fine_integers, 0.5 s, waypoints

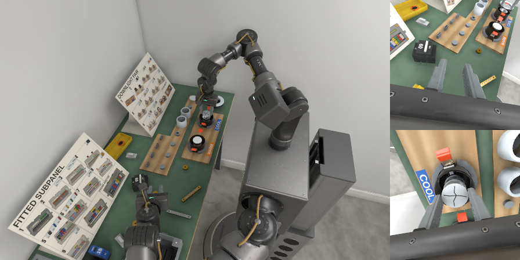R 395 -403 82, 0 0 -100, 100 1 0, 45. L 450 145 160, 30 -78 -54, -93 -36 0, 30. Base. Camera 148 536 1024, 21 -63 -75, -95 -30 -2
39521,-40274,8205,22094,22289,11,4525,44970,14538,16014,19541,-13388,10616,2986,0,0,0

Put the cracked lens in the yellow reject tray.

39485,-40230,10594,22056,22438,52,4266,44959,14572,16015,19544,-13389,10616,2986,5,1,4
